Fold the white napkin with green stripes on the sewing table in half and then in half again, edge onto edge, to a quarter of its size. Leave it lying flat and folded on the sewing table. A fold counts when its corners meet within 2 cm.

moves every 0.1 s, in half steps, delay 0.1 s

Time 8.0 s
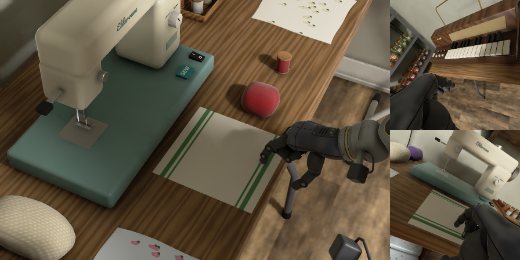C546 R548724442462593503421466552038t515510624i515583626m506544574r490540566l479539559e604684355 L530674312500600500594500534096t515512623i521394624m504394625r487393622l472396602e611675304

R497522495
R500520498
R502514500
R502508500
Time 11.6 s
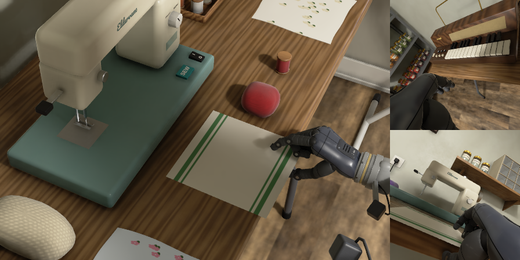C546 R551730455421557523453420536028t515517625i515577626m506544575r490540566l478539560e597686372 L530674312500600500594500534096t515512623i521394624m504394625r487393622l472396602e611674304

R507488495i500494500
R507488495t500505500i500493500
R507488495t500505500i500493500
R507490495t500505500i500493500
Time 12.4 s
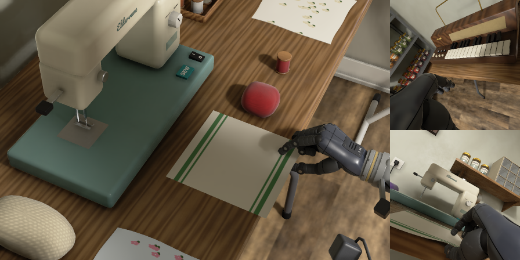C546 R553726453421557523453420536009t515529625i516561626m506544575r490540566l478539560e598686368 L530674312500600500594500534096t515512623i521394624m504394625r487393622l472396602e611674304

R505496497t500505500i501493500
Rt500506499i501493499
R505498497t500506499i501493498
Rt499505500i500494498
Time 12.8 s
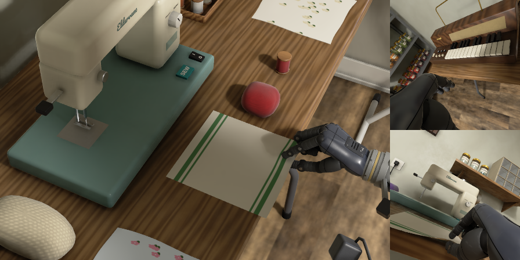C546 R554726453421557523453420536000t516535625i517553626m506544575r490540566l478539560e598686367 L530674312500600500594500534096t515512623i521394624m504394625r487393622l472396602e611674304

hold
Rt499505500
Rt500507500
Rt500509499
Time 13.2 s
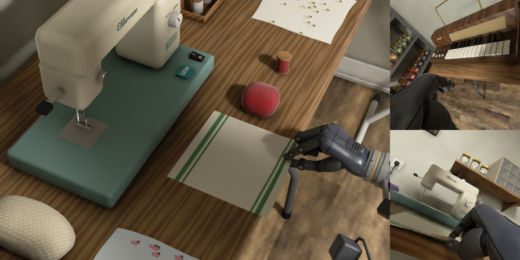C546 R554726453421557523453420536000t515537625i517551625m506544575r490540566l478539560e598686367 L530674312500600500594500534096t515512623i521394624m504394625r487393622l472396602e611674304

Rt500506498i500498499
Rt501508497i501495498m500500498r500501498l501500498
Rm500500497r500500497
Rm500500497r500500497l501500497
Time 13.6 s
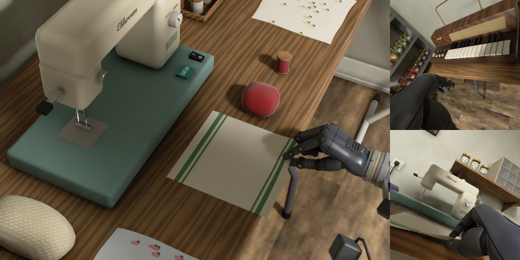C546 R554726453421557523453420536000t514539625i516553626m506544574r490540566l479539560e598686367 L530674312500600500594500534096t515512623i521394624m504394625r487393622l472396602e611674304

Rm500500497r500500497
R500494500497500493500l500501498
R498488502489500480500m500500498
R494480501485500469500r500501499
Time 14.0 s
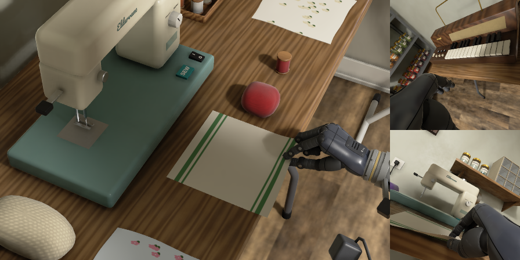C546 R554725453422559523451421537000t515539625i517553626m506544570r490540562l479539557e598686367 L530674312500600500594500534096t515512623i521394624m504394625r487393622l472396602e611674304

R492476501483500465500
R491474505483500465500
R489472506483500467500
R487472508483500467500
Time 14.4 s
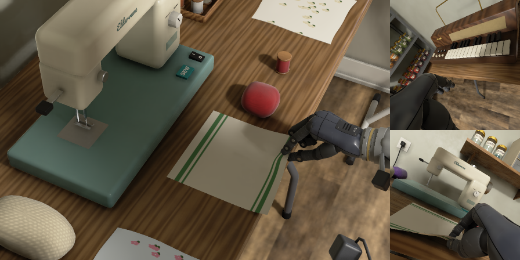C546 R552722453440579514433441546000t515539625i517553626m506544569r490541561l479540556e600686362 L530674312500600500594500534096t515512623i521394624m504394625r487393622l472396602e611674304

R484472510483500465500
R480472509483500465500
R478472511483500465500
R474474512483500465500
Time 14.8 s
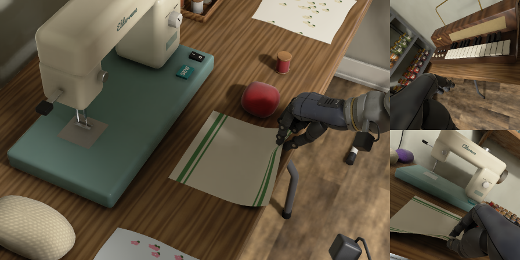C546 R549716455462593503421466552000t515539625i517553626m506544569r490541561l479540556e599686367 L530674312500600500594500534096t515512623i521394624m504394625r487393622l472396602e611674304

R471476516483502465500
R469476517483502467500
R465476519481500467500e446484572
R458480520483500465500
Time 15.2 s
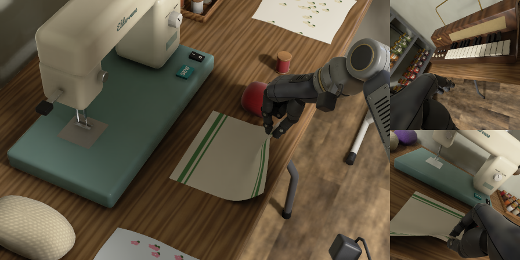C546 R543711458488599491416495554000t515539625i517553626m506544569r490541561l479540556e592685380 L530674312500600500594500534096t515512623i521394624m504394625r487393622l472396602e611674304

R452484523483500465500
R449488526483500465500
R447490528483500465500
R445498527485500465500
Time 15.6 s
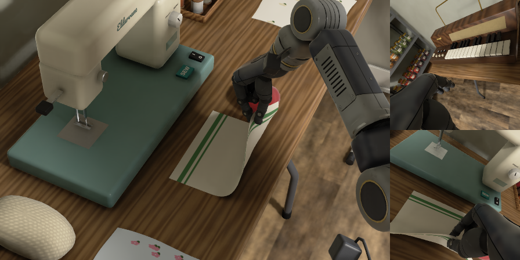C546 R534708463514596477419525553000t514540625i517553626m506544569r490541561l479540556e579678397 L530674312500600500594500534096t515512623i521394624m504394625r487393622l472396602e611675304

R445510526485500467500
R447518524488500474500
R454526521494500487500
R461534518
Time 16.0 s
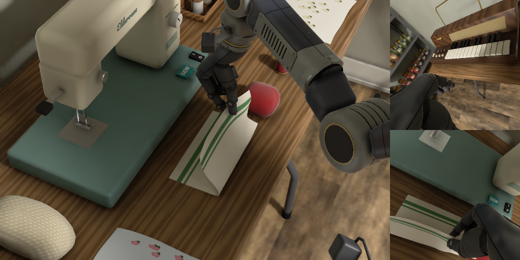C546 R522710468537587466428550549000t514540625i516553626m506544569r490541561l479540556e566664412 L530674312500600500594500534096t515512623i521394624m504394625r487393622l472396602e611675304

R469540515
R478536511
R491522503
R500506500
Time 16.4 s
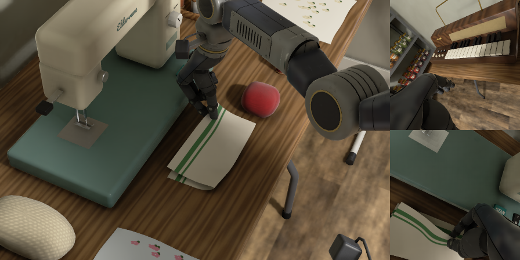C546 R515718472539586465429551548000t514540625i516553626m506544569r490541561l479540556e561655417 L530674312500600500594500534096t515512623i521394624m504394625r487393622l472396602e611675304

hold
R502496498500500500500
hold
R502498498
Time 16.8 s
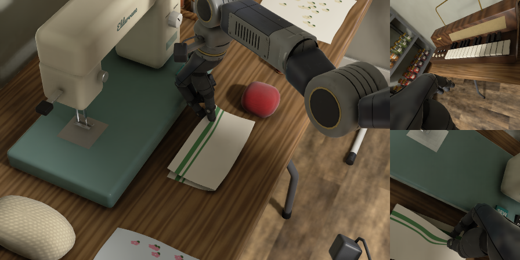C546 R514719472538586466429551548000t514540625i516553626m506544569r490541561l479540556e561655418 L530674312500600500594500534096t515512623i521394624m504394625r487393622l472396602e611675304

hold
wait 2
R502500498502500502500t501505499i501495499
R503504496503500507500t500491501i499509502m500500501r500500501l500499501
R503506496503500509500t500470501i498531502m500500504r500499503l500500502
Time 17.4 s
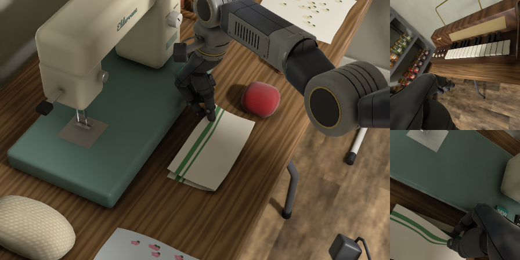C546 R514719472538586466429551549000t514540625i517553626m506544569r490541561l479540556e561655417 L530674312500600500594500534096t515512623i521394624m504394625r487393622l472396602e611675304

R502508498505500509500t500459499i498541499m500500505r500499504l500500502
R500508498505500509500t500467498i499535497l500500502
R501506496504500511500
R500506498506500511500i500508497
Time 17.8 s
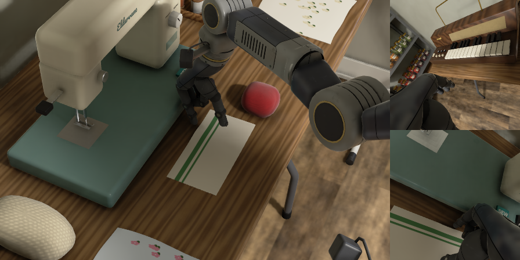C546 R514721472532589469426545550047t515504625i515589628m506544574r490540565l479540558e563660414 L530674312500600500594500534096t515512623i521394624m504394625r487393622l472396602e611675304

R500504498506500513500l500499501
R496502499506500513500i500506499
R496496499506500511500
R496476499i501506499
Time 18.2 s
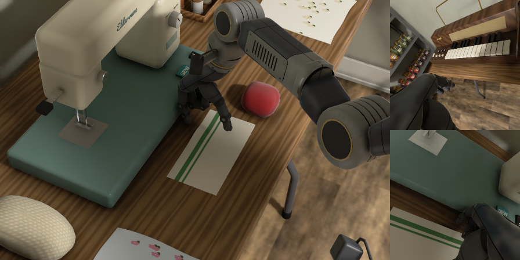C546 R514723472524593473422535552056t514498624i515593626m506544574r490540566l478539559e566665410 L530674312500600500594500534096t515512623i521394624m504394625r487393622l472396602e611675304

R499458496502500502500
R500452478504508501500
R503456456508518501500
R503470442510526504500i500499500
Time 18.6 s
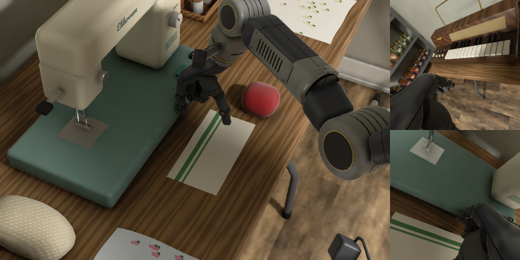C546 R513716470520595475422531555059t514497624i515599625m506544574r490540566l478539559e567668407 L530674312500600500594500534096t515512623i521394624m504394625r487393622l472396602e611675304

R502484436512528504500i500498500
R503494434512528504500
R503498434512528504500
R501500433512528504500
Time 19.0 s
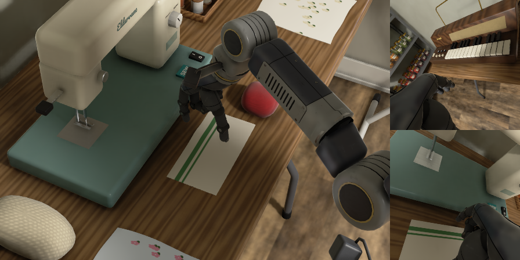C546 R513712457513597480435523572058t514497624i516597625m506544574r490540566l478539559e572677393 L530674312500600500594500534096t515512623i521394624m504394625r487393622l472396602e611675304

R501502433513528504500
R503502434513530504500
R503504434512530504500
R500510437510526504500
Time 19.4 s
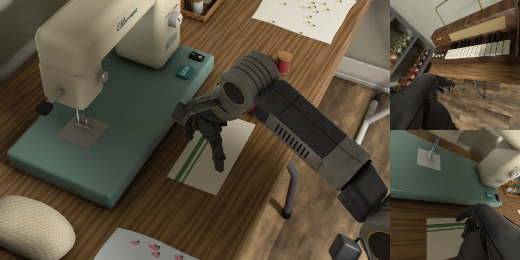C546 R512713443506599489452513587058t514497624i516597625m506544574r490540566l478539559e581683380 L530674312500600500594500534096t515512623i521394624m504394625r487393622l472396602e611675304

R501514445510524504500
R502522466506516503500
R503526484502506500500
R501518494500502500500
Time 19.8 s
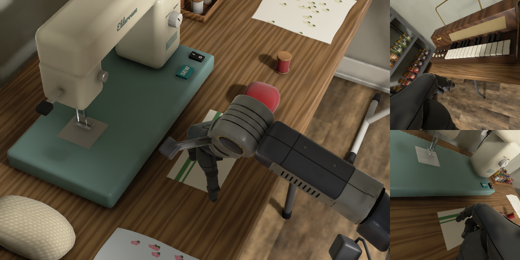C546 R512716432502600495467506594058t514497624i516597625m506544574r490540566l478539559e588685375 L530674312500600500594500534096t515512623i521394624m504394625r487393622l472396602e611675304

hold
hold
hold
R510510500500498500500
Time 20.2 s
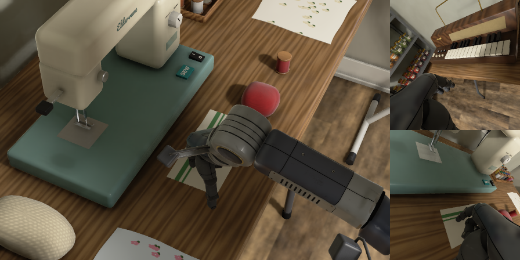C546 R512719431502600495468506595058t514497624i516597625m506544574r490540566l478539559e588685374 L530674312500600500594500534096t515512623i521394624m504394625r487393622l472396602e611675304

R514524500500496500500
R512528500500496500500
R508524499
R504520499
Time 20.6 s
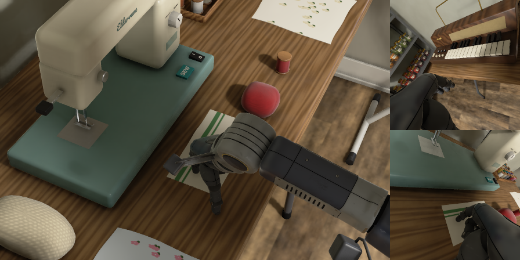C546 R514724431502600495466506594058t514497624i516597625m506544574r490540566l478539559e591685373 L530674312500600500594500534096t515512623i521394624m504394625r487393622l472396602e611675304

R504514501502498500500
R512506498502492500500
R523500496500484502500
R537498494500474502500i499499501
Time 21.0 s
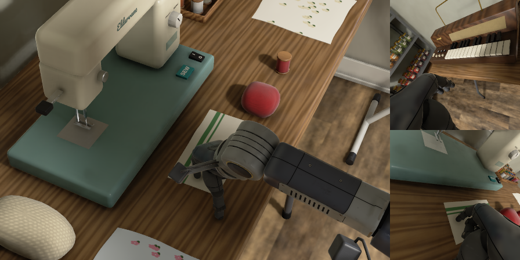C546 R515726431502600496461505592058t514497624i516597625m506544574r490540566l478539559e593686373 L530674312500600500594500534096t515512623i521394624m504394625r487393622l472396602e611675304

R547498496500466500500
R551498498500464500500
R551500500500464500500
R550500504500464500500i500499500
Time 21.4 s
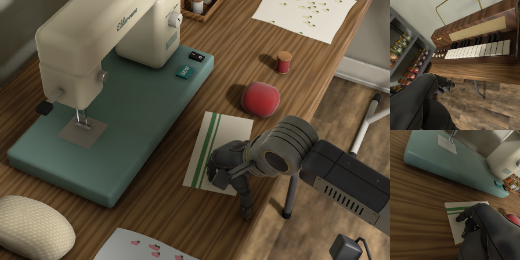C546 R525726431503600496440505580058t514497624i515597626m506544574r490540566l478539559e602686368 L530674312500600500594500534096t515512623i521394624m504394625r487393622l472396602e611675304

R549500508500462500500
R549500512500462500500i500499500
R548500514500464498500
R548500516500464498500
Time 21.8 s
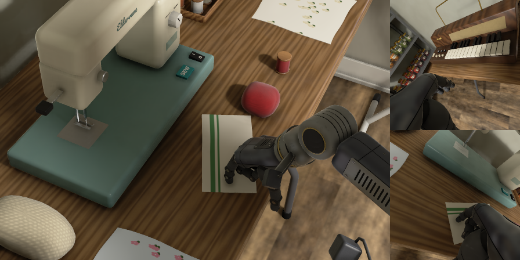C546 R536726433504600497420505560058t514497624i515597625m506544574r490540566l478539559e607685364 L530674312500600500594500534096t515512623i521394624m504394625r487393622l472396602e611674304

R548500518498462500500
R545500522498462500500i501499500
R543500525500462500500i501498500
R540500529500462498500
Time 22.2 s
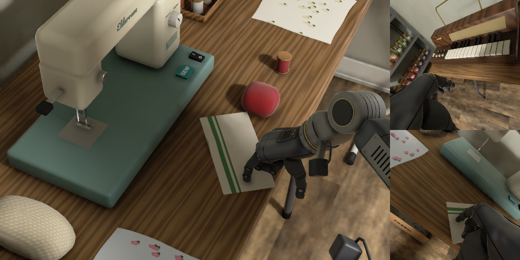C546 R545726437504600498407505535058t514497624i515596625m506544574r490540566l478539559e604686364 L530674312500600500594500534096t515512623i521394624m504394625r487393622l472396602e611674304

R540500531500462498500
R537500532500464500500
R535500534500464500500
R533498536500462498500i499500500
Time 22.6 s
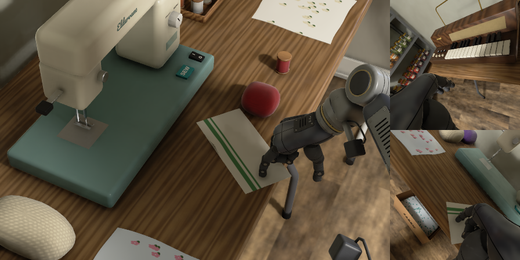C546 R553726444504600499400504508057t514497624i516596625m506544574r490540566l478539559e595686372 L530674312500600500594500534096t515512623i521394624m504394625r487393622l472396602e611674304

R530498539500462498500
R528500541500464498500e475484569
R526500541502464498500
R521498536502470500500
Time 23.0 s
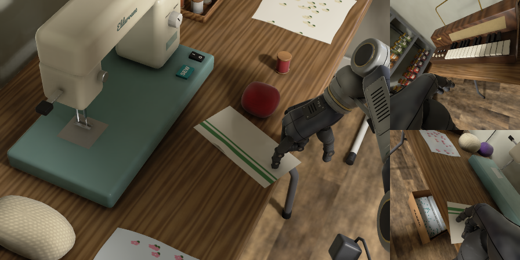C546 R559726453505600501402505480058t514497624i515597625m506544574r490540566l478539559e586683386 L530674312500600500594500534096t515512623i521394624m504394625r487393622l472396602e611674304

R514498527500478500500
R508498513500488498500
hold
hold
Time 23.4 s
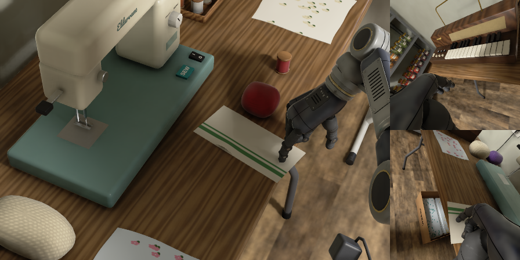C546 R562726458505600502406505466058t514497624i515596625m506544574r490540566l478539559e585680395 L530674312500600500594500534096t515512623i521394624m504394625r487393622l472396602e611674304

R501500506500488500500
R500500514500478500500
R499500516500474500500
R500500514500474500500
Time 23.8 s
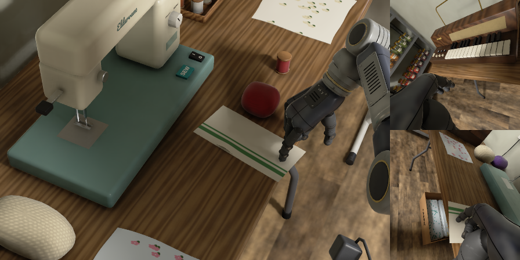C546 R561726460505600502410505456058t514497624i515596625m506544574r490540566l478539559e584679399 L530674312500600500594500534096t515512623i521394624m504394625r487393622l472396602e611674304

R500498514500474500500
R500498514500476500500i501499501
R501500508500486500500
hold
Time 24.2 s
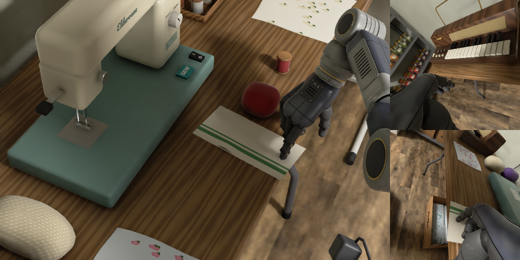C546 R561726463504600503420505440058t514497624i515597625m506544574r490540566l478539559e583675406 L530674312500600500594500534096t515512623i521394624m504394625r487393622l472396602e611674304

hold
R499486494502512500500
R493474491502524500500i500498500
R481472495500530500500i500500499
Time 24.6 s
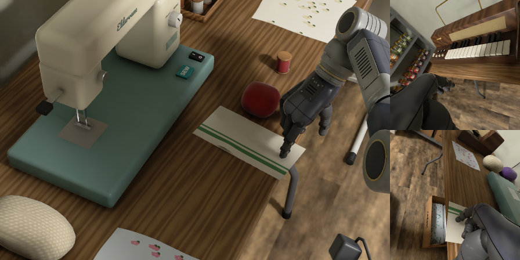C546 R560724463504600503417505445057t514497624i516596626m506544574r490540566l478539559e583675406 L530674312500600500594500534096t515512623i521394624m504394625r487393622l472396602e611674304

R466478497500532500500
R456486499500532500500
R449494500500532500500
R454496499500534500500
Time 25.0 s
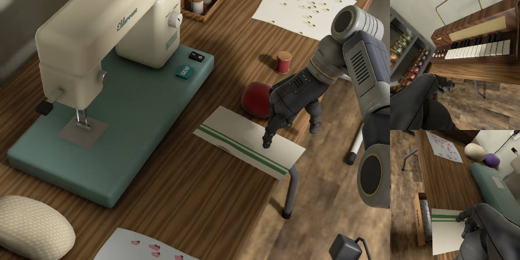C546 R552721462505600502406505466057t514497624i516596625m506544574r490540566l478539559e581677401 L530674312500600500594500534096t515512623i521394624m504394625r487393622l472396602e611674304

R460498498500534500500
R462502496502532500500
R462504496502530502500
R468514497500526502500
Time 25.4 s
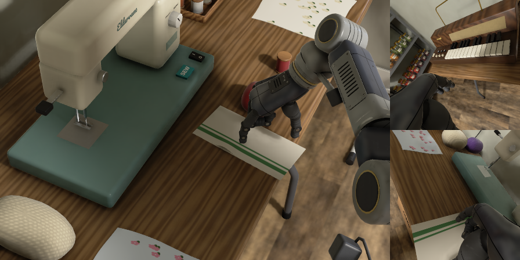C546 R542721462506600501401506491057t514497624i516596625m506544574r490540566l478539559e579679395 L530674312500600500594500534096t515512623i521394624m504394625r487393622l472396602e611674304

R474522500500520500500
R482522499500512500500
R490518498500506500500
R497508493
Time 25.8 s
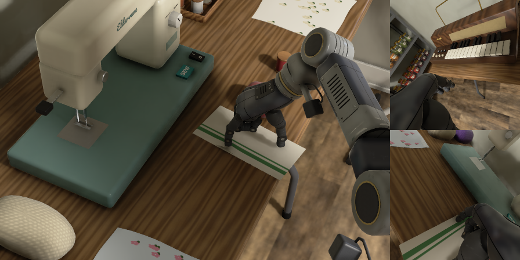C546 R537726462505600499400505504057t514497624i516596625m506544574r490540566l478539560e578680391 L530674312500600500594500534096t515512623i521394624m504394625r487393622l472396602e611674304

R498500488
R497500479
R497500471
R497498471i499500501
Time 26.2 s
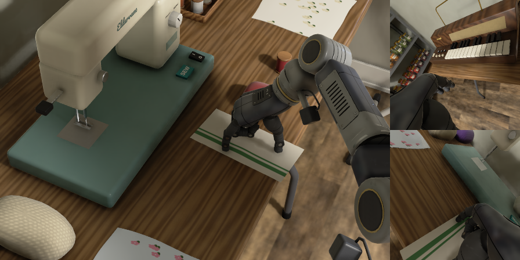C546 R536726459505600500400505504058t514497624i515596625m506544574r490540566l478539560e579681389 L530674312500600500594500534096t515512623i521394624m504394625r487393622l472396602e611674304

R498498477
R500500488
hold
R502500498500500500500i501499500
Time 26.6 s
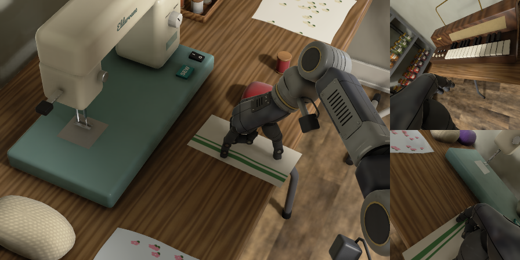C546 R535726455505600500400505504058t514497624i514597626m506544574r490540566l478539560e581682385 L530674312500600500594500534096t515512623i521394624m504394625r487393622l472396602e611674304

hold
R502498498500500502500t501505500i501498500
R505488495500504510500t501513500i501489500
R514476490503510519500t500513500i500489500
R535474481504514527500t500512500i500490500
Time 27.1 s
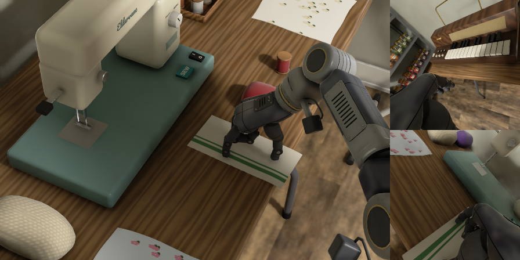C546 R535725454500600500400500507046t515506624i515590626m506544574r490540566l478539560e582683384 L530674312500600500594500534096t515512623i521394624m504394625r487393622l472396602e611674304

R558480477503514531500t500504500i500489500
R568492479503516533500t500503500i500496500
R568504483502516535500t500503500i500496500
R563514486502516535500i500498500
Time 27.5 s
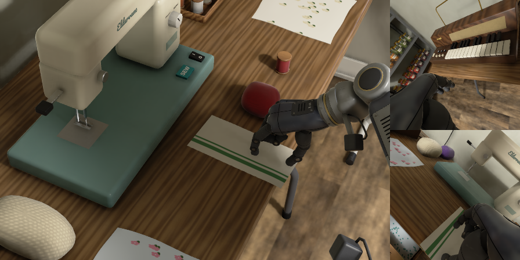C546 R546722450477597504404477518034t515513624i515580626m506544574r490540566l478539560e592686373 L530674312500600500594500534096t515512623i521394624m504394625r487393622l472396602e611674304

R555520489503516533500t500503500
R542524491505516533500t500503500i500495499m500500499r500500499l501500499
R529526497505516533500t500501500i500499500m500499500r500500501l501500500
R516522501503516533500m500499500
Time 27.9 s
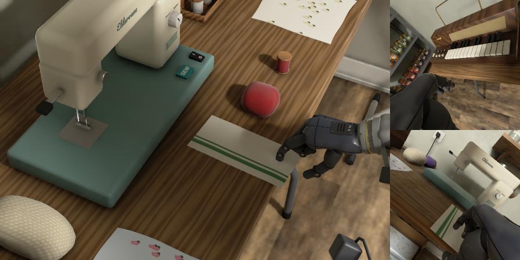C546 R556726448454588511416453528028t515517624i515576625m506544574r490540565l479539559e600686364 L530674312500600500594500534096t515512623i521394624m504394625r487393622l472396602e611674304

R506516503502516535500m500500501
R500510502502516535500m500501500
R496506501503516533500
R489506502505516533500
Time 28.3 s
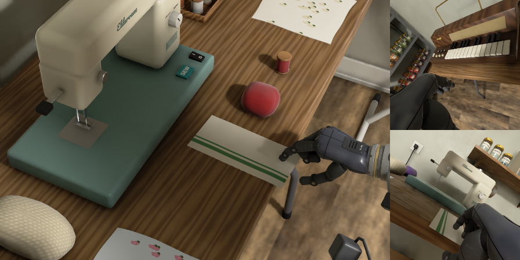C546 R556729449435573519435433536029t515517624i515577626m506544574r491540566l479539559e602685362 L530674312500600500594500534096t515512623i521394624m504394625r487393622l472396602e611674304

R483508503505514531500
R477506506502510525500
R476502510501508516500
R485498508
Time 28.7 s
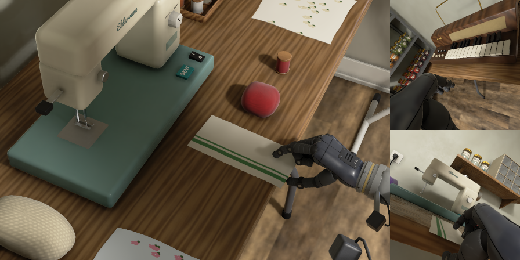C546 R551730451424558528454421539029t515517624i515577626m506544574r491540566l479539559e601686363 L530674312500600500594500534096t515512623i521394624m504394625r487393622l472396602e611674304

hold
hold
hold
R503496496t500504500i500495500
